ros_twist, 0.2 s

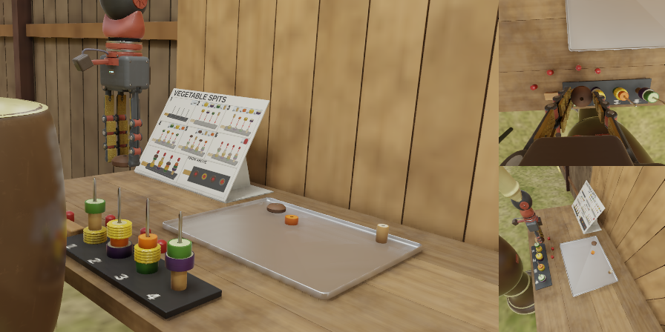R 378 67 187, 1 0 -100, -1 -100 0, 45. Base. Camera -137 -728 372, 72 66 -21, 69 -73 5

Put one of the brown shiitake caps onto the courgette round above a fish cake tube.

twist: {linear: {x: -0.145, y: 0.091, z: -0.003}, angular: {x: 0.00, y: 0.00, z: 0.00}}
gripper: {position: 0.036}
cmd_vel: {linear: {x: 0.000, y: 0.000}, angular: {z: 0.00}}
